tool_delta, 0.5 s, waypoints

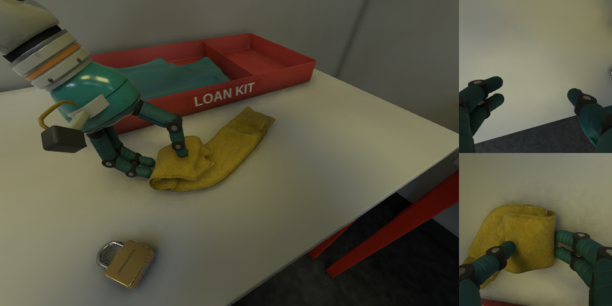R -106 213 203, 40 91 6, -91 41 -12, 48, tips 0 -33 145, 12 32 147, -12 32 147. L -371 58 20, -2 98 18, 99 -1 15, 78, tips 0 48 146, 12 -47 147, -12 -47 147. Base. Head -40 45. Camera 1046, 0 71 71, 100 0 0

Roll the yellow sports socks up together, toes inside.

R499503507486500500473t500517496i500487498m500486498 L500500500500500500501t500500500i500500500m500500500 B500500500
